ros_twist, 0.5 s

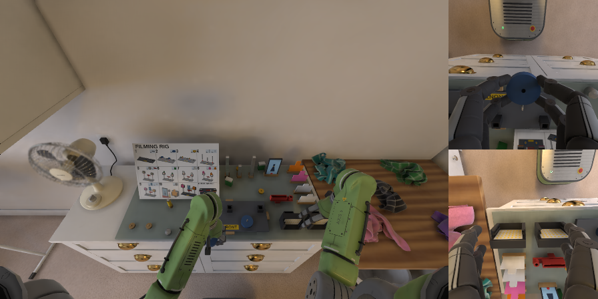R 401 -384 157, 0 0 -100, 0 100 0, 126, tips 18 -74 147, 18 74 147, -18 74 147, -18 -74 147. L 352 52 110, 0 0 -100, 0 100 0, 37, tips 18 27 146, 18 -26 146, -18 -26 146, -18 26 146. Base. Camera 113 -1 830, 72 0 -70, 0 -100 0

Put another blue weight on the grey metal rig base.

right_twist: {linear: {x: 0.003, y: 0.000, z: -0.001}, angular: {x: 0.00, y: 0.00, z: 0.00}}
right_gripper: {position: 0.126}
right_thumb: {thumb_x: 0.000, thumb_y: 0.000, thumb_z: 0.000}
right_index: {index_x: 0.000, index_y: 0.000, index_z: 0.000}
right_middle: {middle_x: 0.000, middle_y: 0.000, middle_z: 0.000}
right_ring: {ring_x: 0.000, ring_y: 0.000, ring_z: 0.000}
left_twist: {linear: {x: 0.003, y: 0.000, z: -0.001}, angular: {x: 0.00, y: 0.00, z: 0.00}}
left_gripper: {position: 0.022}
left_thumb: {thumb_x: 0.000, thumb_y: 0.000, thumb_z: 0.000}
left_index: {index_x: 0.000, index_y: 0.000, index_z: 0.000}
left_middle: {middle_x: 0.000, middle_y: 0.000, middle_z: 0.000}
left_ring: {ring_x: 0.000, ring_y: 0.000, ring_z: 0.000}
cmd_vel: {linear: {x: 0.189, y: 0.000}, angular: {z: 0.003}}
